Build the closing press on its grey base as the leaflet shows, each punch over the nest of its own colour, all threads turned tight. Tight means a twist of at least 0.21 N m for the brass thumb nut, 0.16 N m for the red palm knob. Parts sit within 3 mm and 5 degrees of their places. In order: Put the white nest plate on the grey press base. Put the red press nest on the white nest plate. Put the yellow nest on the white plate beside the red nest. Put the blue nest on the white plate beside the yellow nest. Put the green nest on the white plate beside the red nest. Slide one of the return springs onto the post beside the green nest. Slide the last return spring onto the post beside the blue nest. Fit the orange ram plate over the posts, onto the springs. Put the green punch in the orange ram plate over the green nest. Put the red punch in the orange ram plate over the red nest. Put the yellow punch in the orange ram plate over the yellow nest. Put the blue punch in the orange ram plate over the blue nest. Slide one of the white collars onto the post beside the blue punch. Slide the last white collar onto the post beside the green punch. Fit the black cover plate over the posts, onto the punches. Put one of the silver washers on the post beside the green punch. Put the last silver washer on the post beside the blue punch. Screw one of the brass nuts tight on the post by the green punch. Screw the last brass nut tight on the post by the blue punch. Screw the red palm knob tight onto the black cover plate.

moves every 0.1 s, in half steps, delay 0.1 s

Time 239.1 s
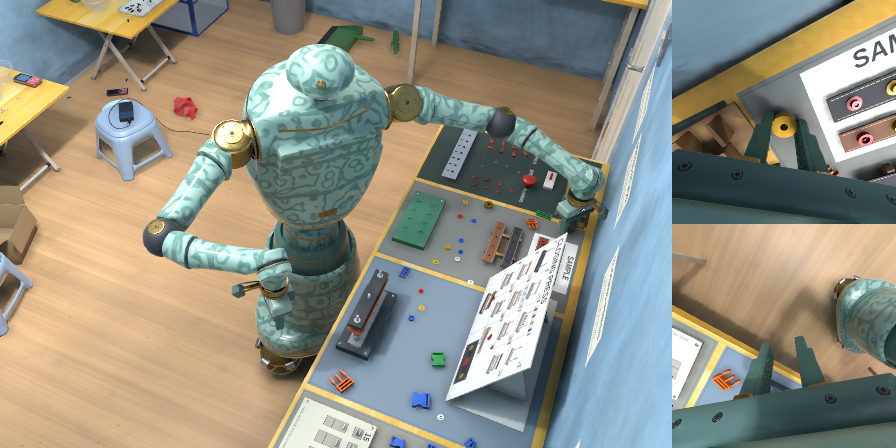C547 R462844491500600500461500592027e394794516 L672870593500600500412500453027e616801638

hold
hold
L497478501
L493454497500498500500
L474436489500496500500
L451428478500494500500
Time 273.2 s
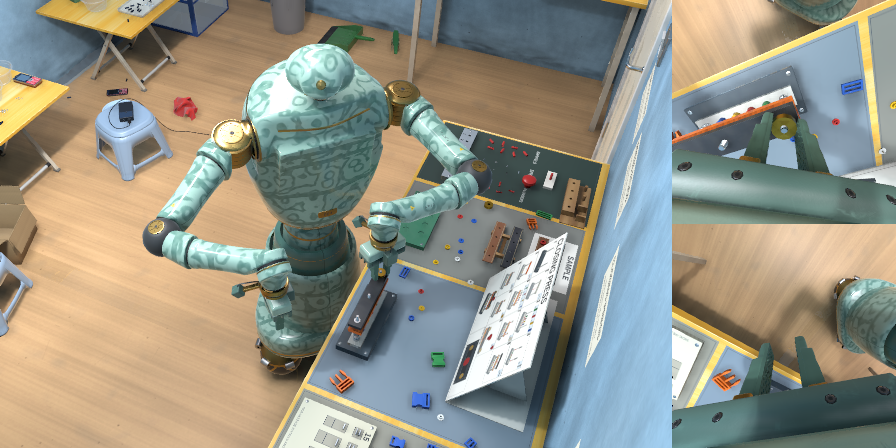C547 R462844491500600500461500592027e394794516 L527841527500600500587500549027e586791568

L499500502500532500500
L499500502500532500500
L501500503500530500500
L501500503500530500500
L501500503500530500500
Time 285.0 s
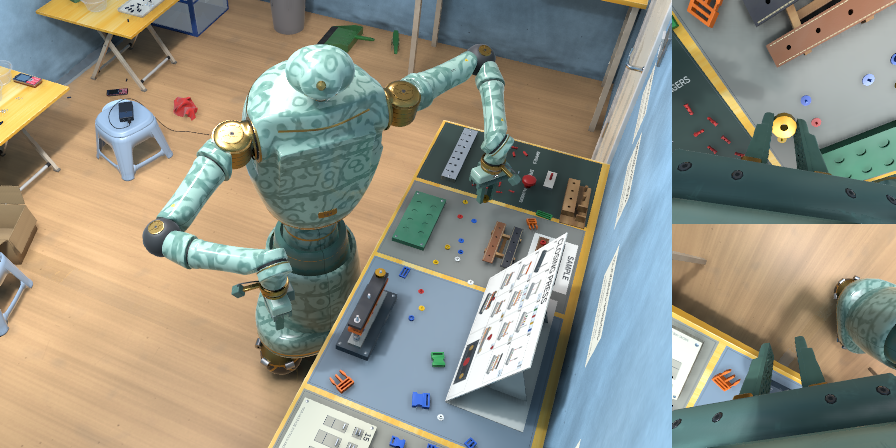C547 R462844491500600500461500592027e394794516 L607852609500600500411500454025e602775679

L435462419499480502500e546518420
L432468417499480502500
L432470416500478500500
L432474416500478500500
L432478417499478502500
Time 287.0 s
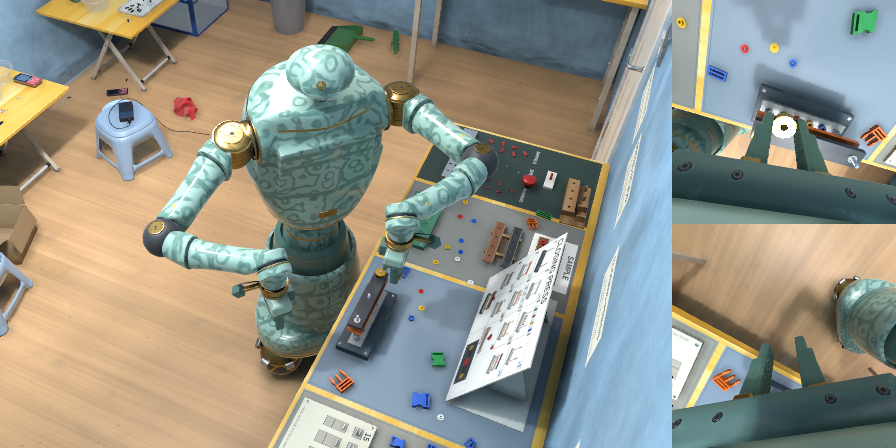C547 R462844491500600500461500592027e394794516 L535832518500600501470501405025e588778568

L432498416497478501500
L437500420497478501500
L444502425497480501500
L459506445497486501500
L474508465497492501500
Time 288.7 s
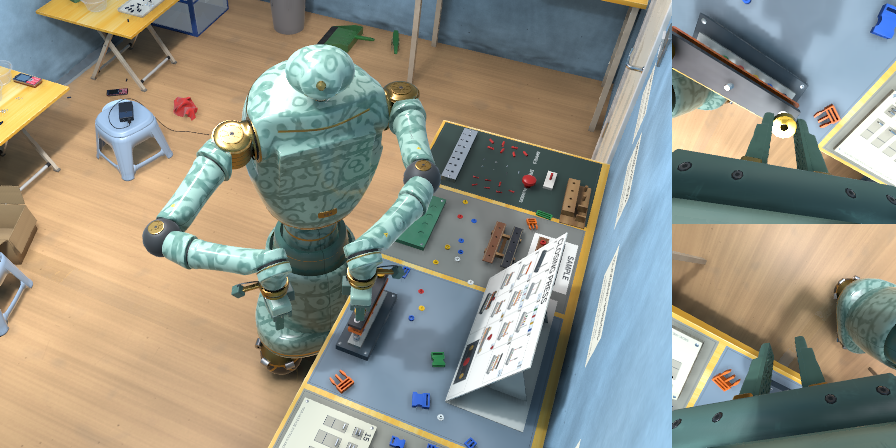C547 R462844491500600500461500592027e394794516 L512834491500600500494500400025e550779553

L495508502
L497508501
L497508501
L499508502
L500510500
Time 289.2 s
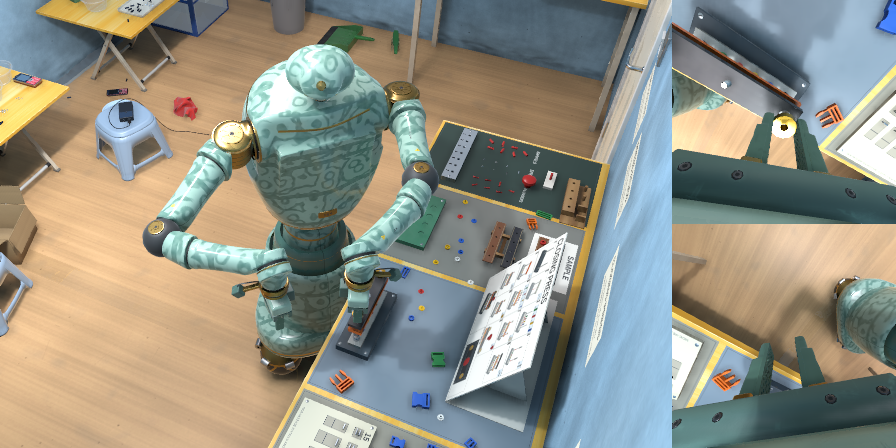C547 R462844491500600500461500592027e394794516 L511837491500600500494500400025e549780553

L502510501
L501510503
L501510503
L500506500
hold
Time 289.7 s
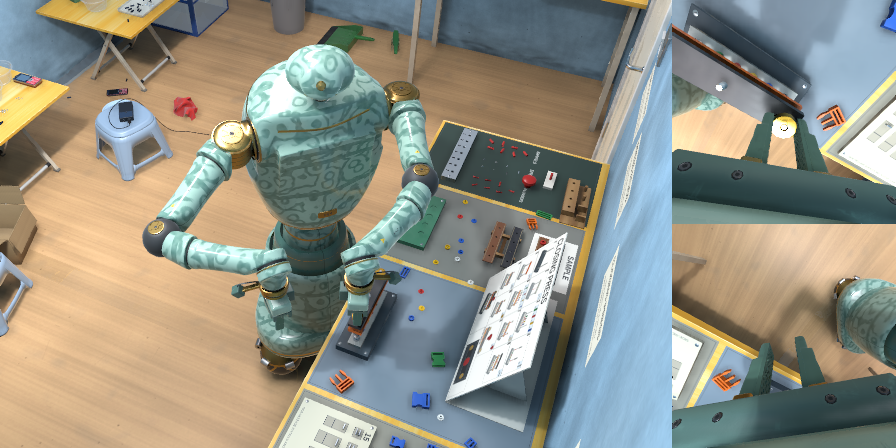C547 R462844491500600500461500592027e394794516 L511839491500600500494500400025e549782553

hold
L502502501
hold
L502502501500524500500
L502504501500568500500
L502504501500598500500
L502504501500608500500
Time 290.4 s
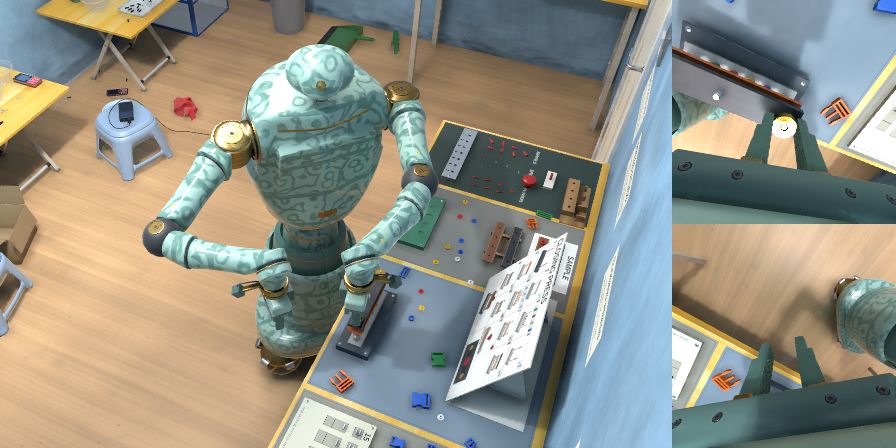C547 R462844491500600500461500592027e394794516 L511839491500600500470500404025e549783553

L502504501500610500500
L502504501500608500500
L502504501500608500500
L502504501500610500500
L502504501500608500500
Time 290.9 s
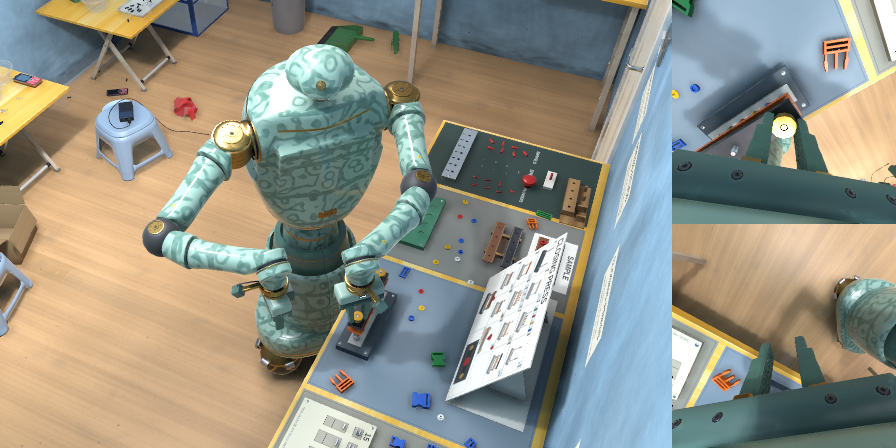C547 R462844491500600500461500592027e394794516 L511839491500600500406500465025e549787553

L502504501500610500500
L502504501500610500500
L502504501500610500500
L502504501500608500500
L502504501500610500500
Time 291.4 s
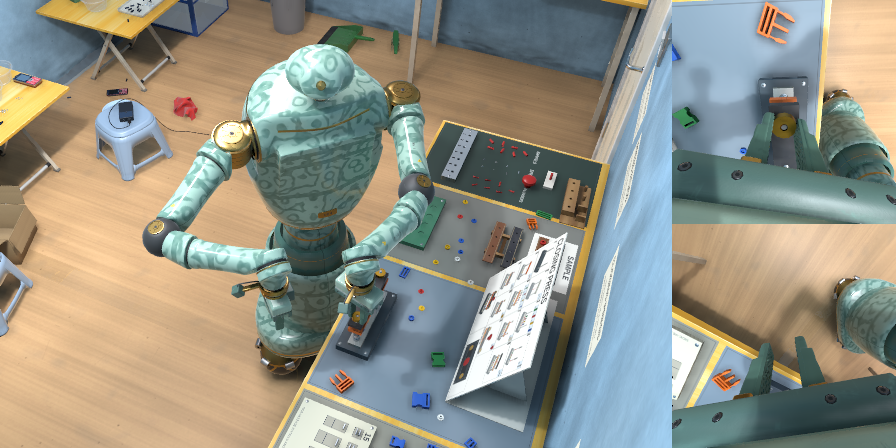C547 R462844491500600500461500592027e394794516 L511839491500600500429500570025e548791554

L501504503500610500500
L501504503500608500500
L501504503500610500500
L501504503500610500500
L501504503500610500500e499506502
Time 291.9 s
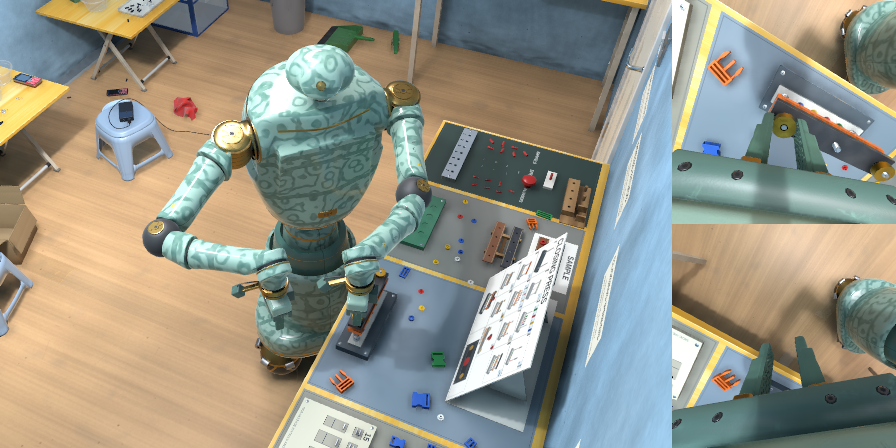C547 R462844491500600500461500592027e394794516 L511839491500600500523500597025e546794554

L501504503500608500500
L501504503500608500500
L501504503500610500500
L501504503500610500500
L501504503500610500500
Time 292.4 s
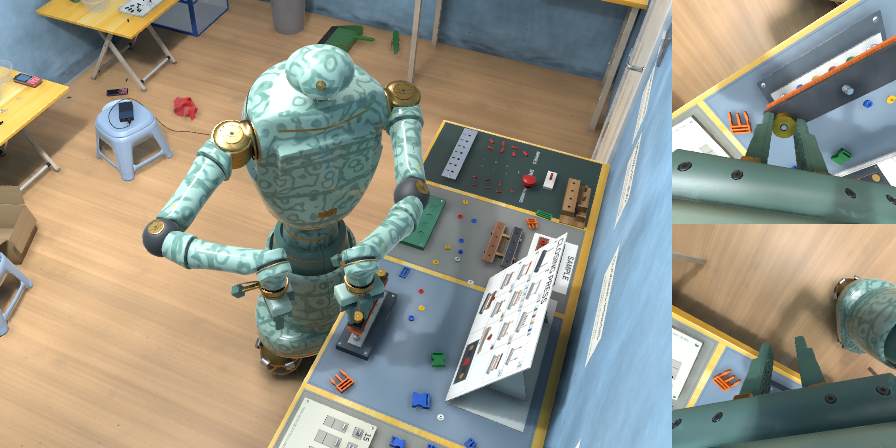C547 R462844491500600500461500592027e394794516 L511839491500600500591500541025e545795554

L501504503500610500500
L501504503500610500500
L501504503500610500500
L501506503500610500500
L501506503500586500500
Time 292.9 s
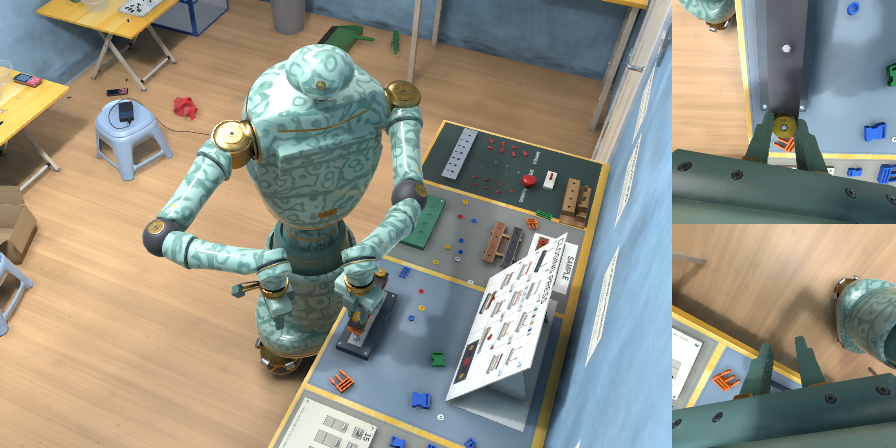C547 R462844491500600500461500592027e394794516 L511839491500600500576500435025e544797555

L501504503500542500500
L501506503500512500510
hold
hold
hold
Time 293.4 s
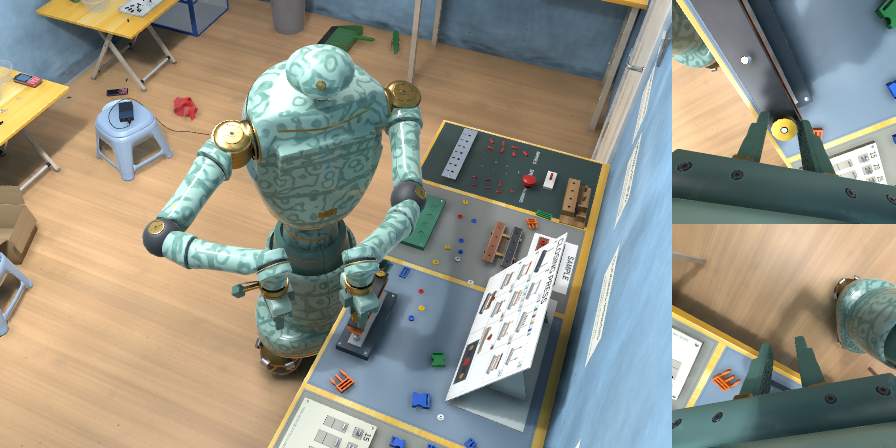C547 R462844491500600500461500592027e394794516 L511840491500600500545500410035e544799555

L500498500500476500500
L500498500500434500500
L499498502500406500500
L501498503500396500500e508490497
L502498501500396500500
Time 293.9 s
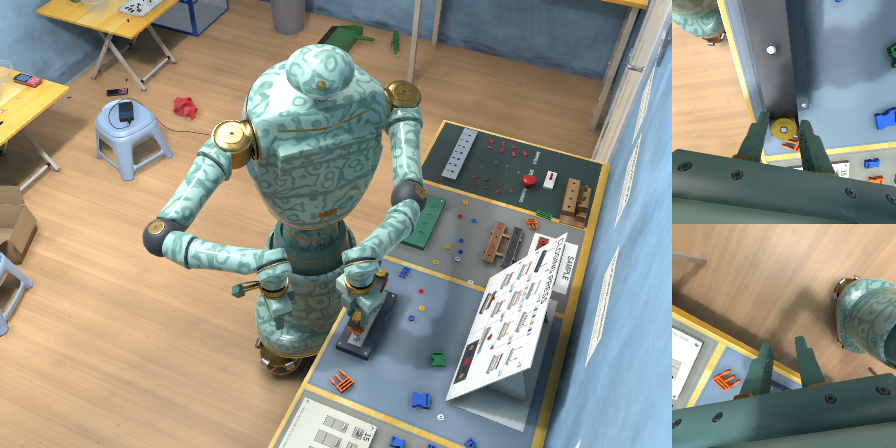C547 R462844491500600500461500592027e394794516 L511840491500600500578500437035e544798555

L500498500500398500500
L499498502500396500500
L499498502500396500500
L499500502500396500500
L500500500500398500500
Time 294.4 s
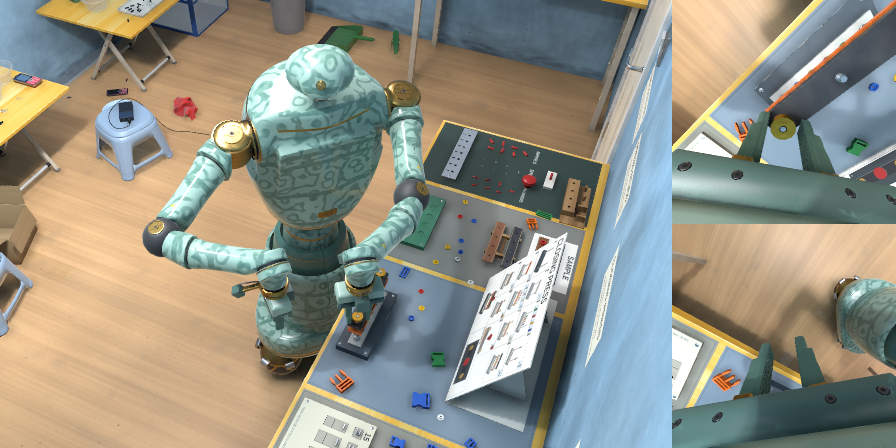C547 R462844491500600500461500592027e394794516 L511840491500600500595500530035e545796555

L500498500500396500500
L499498502500396500500
L499498502500396500500
L502498501500396500500
L502500501500398500500e507486499
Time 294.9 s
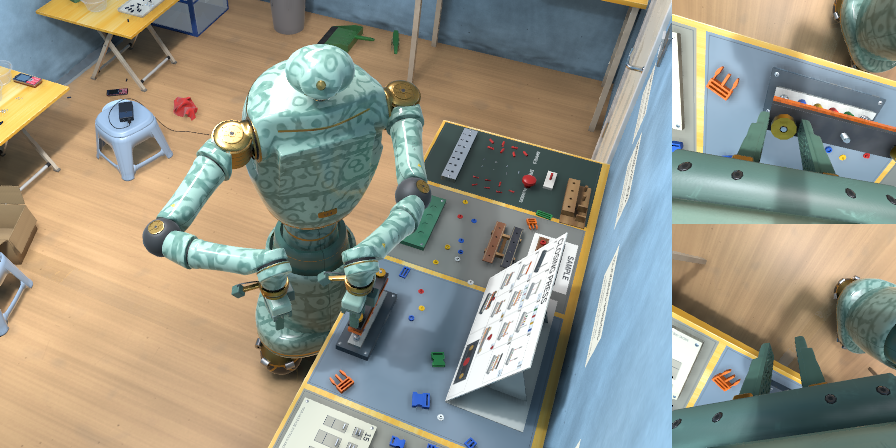C547 R462844491500600500461500592027e394794516 L511840491500600500527500596035e546794554

L499500502500396500500
L499498502500396500500
L499498502500396500500
L500498500500396500500
L500498500500396500500
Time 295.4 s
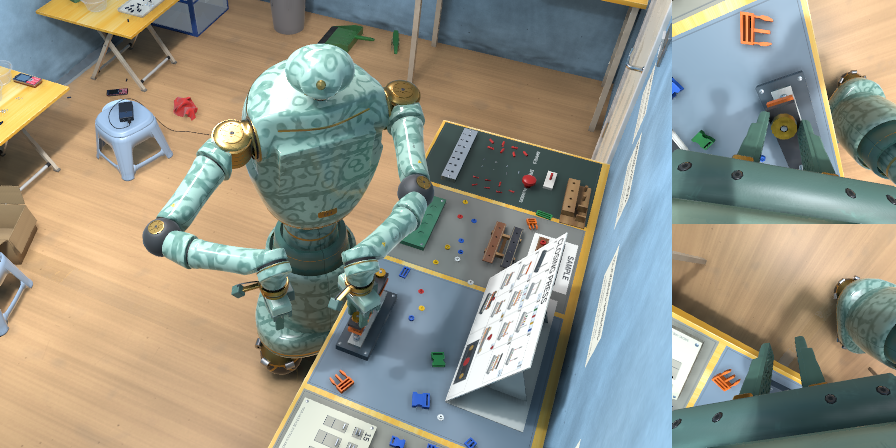C547 R462844491500600500461500592027e394794516 L511840491500600500435501576035e548791554

L499498502500398500500
L499500502500398500500
L499498502499396502500
L501498503499396502500
L502498501500396500500
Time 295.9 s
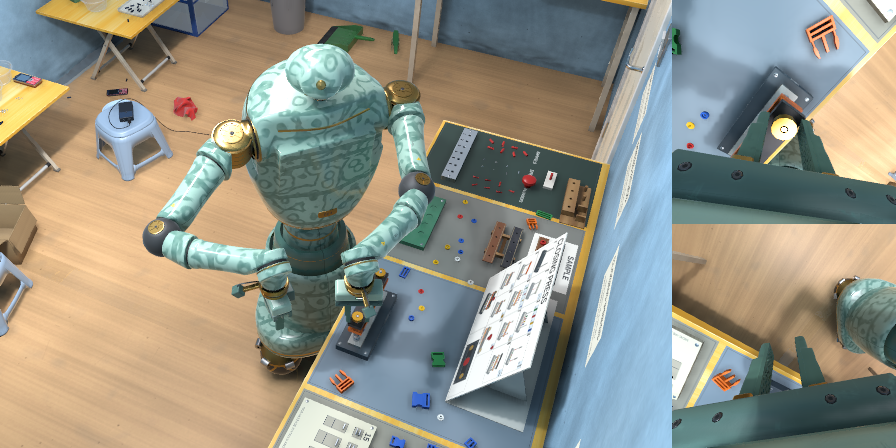C547 R462844491500600500461500592027e394794516 L511840491500600500401500488035e548788554

L500498500500398500500
L497498501500396500500e503480499
L502500501500396500500
L502498501500396500500
L499498502499396502500
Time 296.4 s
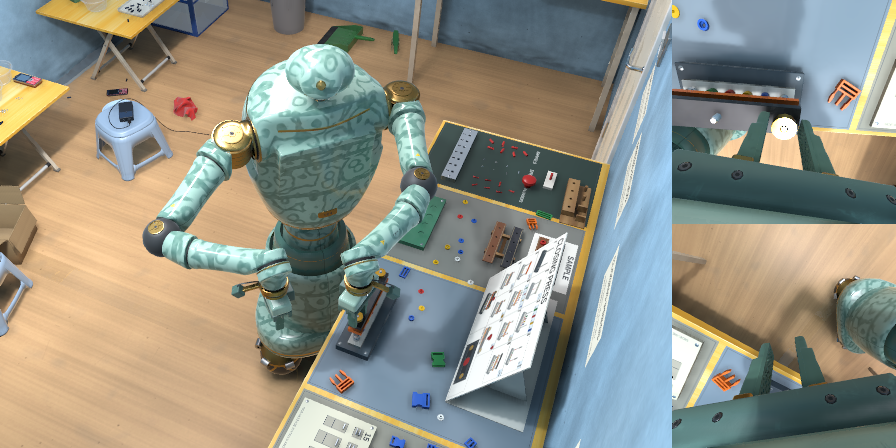C547 R462844491500600500461500592027e394794516 L511840491500600500456500410035e549784553

L499498502500422500500
L500498500500462500500
hold
hold
L501500503500500500465
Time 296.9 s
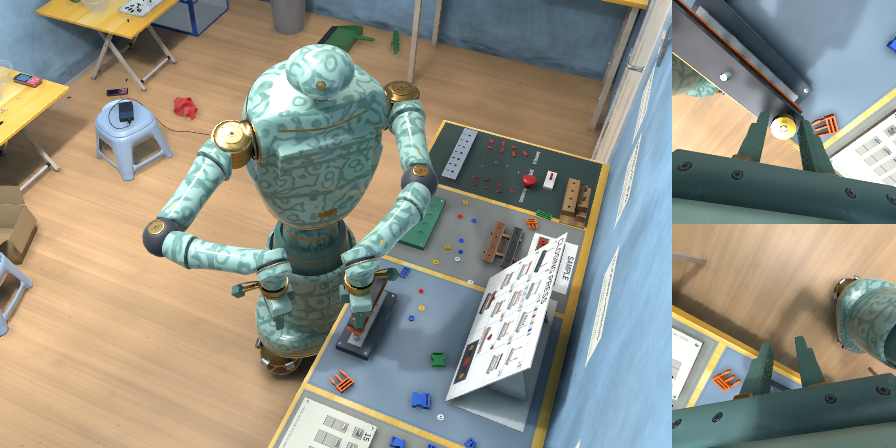C547 R462844491500600500461500592027e394794516 L511840491500600500511500401035e549782553

hold
hold
hold
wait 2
L500500500500544500500
L500500500500588500500
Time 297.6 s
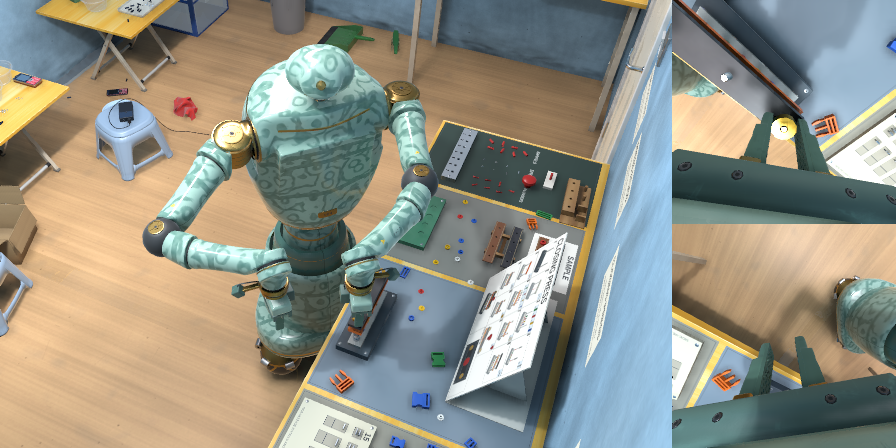C547 R462844491500600500461500592027e394794516 L511840491500600500507500400027e549782553

L499500502500604500500
L499500502500606500500
L499500502500604500500
L499500502500602500500
L501500503500602500500
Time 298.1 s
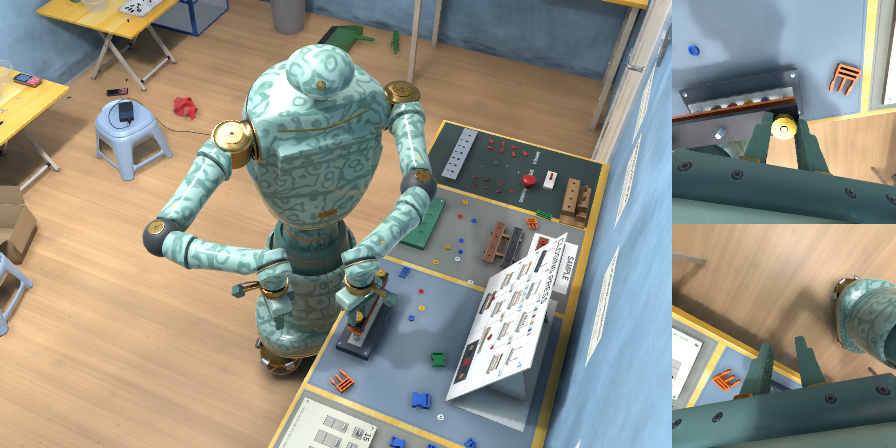C547 R462844491500600500461500592027e394794516 L511840491500600500427500431027e549786553

L501500503500604500500
L501500503500604500500
L501500503500604500500
L501500503500604500500
L501500503500604500500
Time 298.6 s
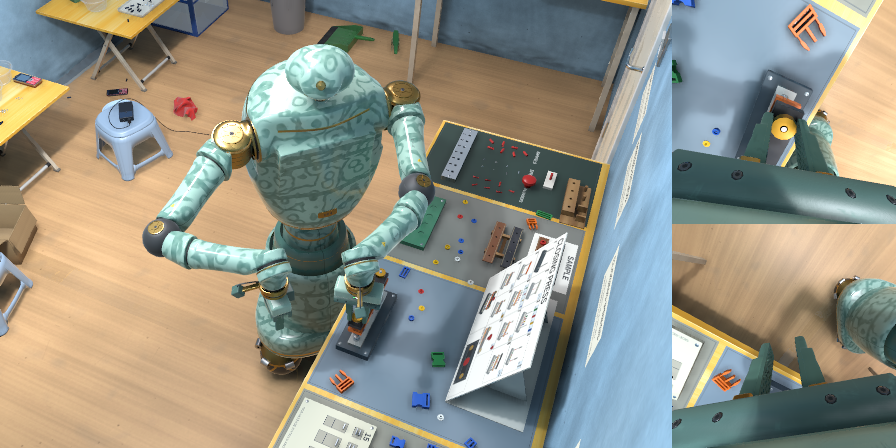C547 R462844491500600500461500592027e394794516 L511840491500600500402500522027e548790554

L501500503500604500500e498504499
L501500503500604500500
L501502503500604500500
L501502503500602500500
L501502503500602500500
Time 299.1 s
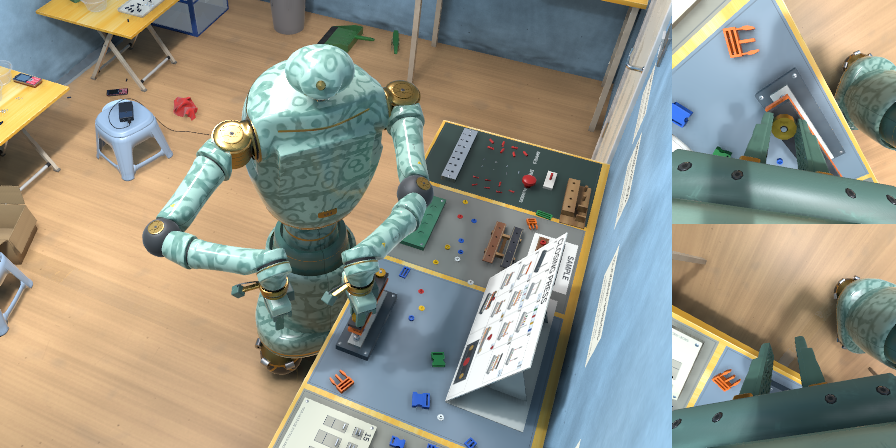C547 R462844491500600500461500592027e394794516 L511840491500600500465500594027e547792554

L501502503500604500500
L502502501500604500500
L502502501500604500500
L502502501500604500500
L502502501500604500500
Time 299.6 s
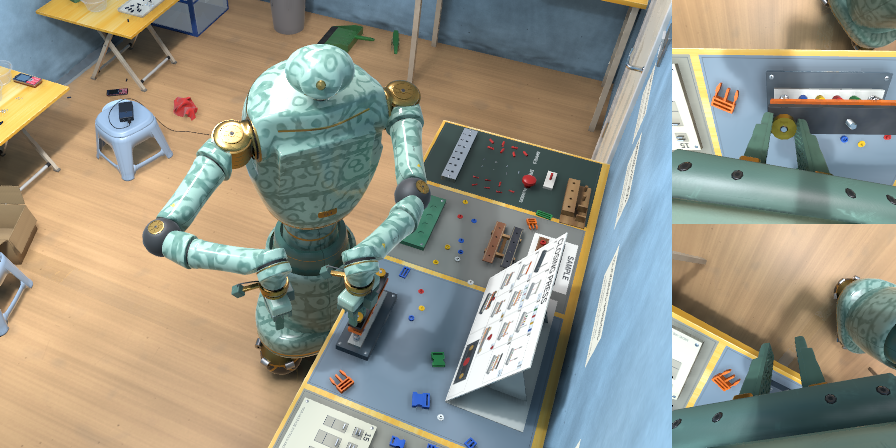C547 R462844491500600500461500592027e394794516 L511840491500600500566500575027e546795554

L502502501500604500500
L502502501500606500500
L502502501500604500500
L502502501500604500500
L502502501500604500500
